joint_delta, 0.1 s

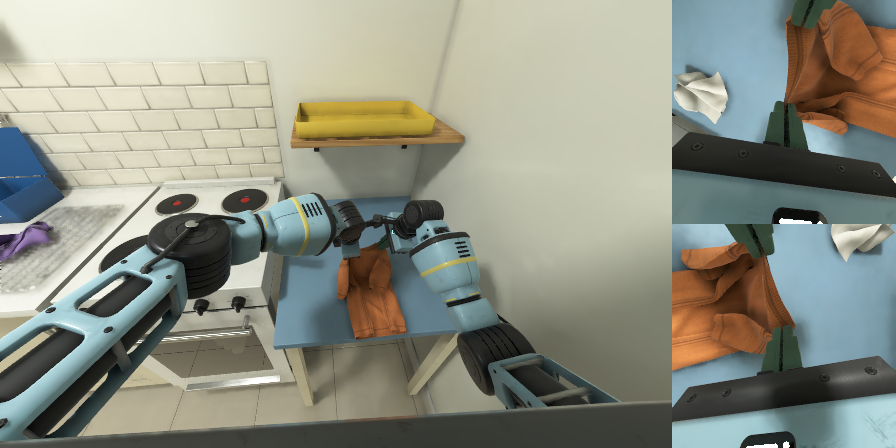R joints 47 8 -13 77 29 -88 -84, 601 -175 931, 36 30 -88, 91 8 40, 1. L joints 91 -6 -106 54 72 -57 -19, 590 -72 930, 41 -11 -91, -91 -7 -40, 3. Torso joints 514. Base. Head -3 40. Camera 101 -4 1449, 76 -4 -64, -5 -100 0

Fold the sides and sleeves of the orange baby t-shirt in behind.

R483500496532500489509499 L511522488553494498534497 B511497498
